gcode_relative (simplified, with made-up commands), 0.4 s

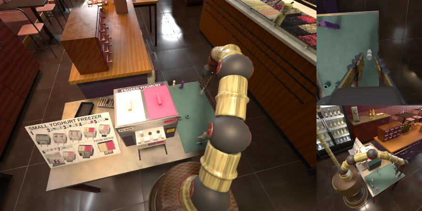R 701 -333 117, 0 1 -100, 1 -100 -1, 32. Base. Camera 50 172 888, 57 -12 -82, -21 -98 0

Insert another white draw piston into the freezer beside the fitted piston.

G91 G1 X0.6 Y-0.7 Z-17.9
